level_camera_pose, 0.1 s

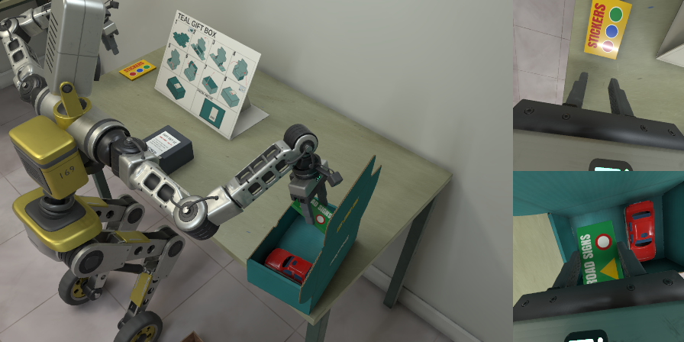R 143 886 746, 24 96 -15, -54 0 -84, 58. L -537 902 1536, 9 99 11, 73 1 -68, 35. Base. Camera 1818, 0 71 71, 100 1 0
R536722436524596485446500416058 L366725634509599511573501432035 B500500500

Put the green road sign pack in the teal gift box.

R537726436525596484446500416056
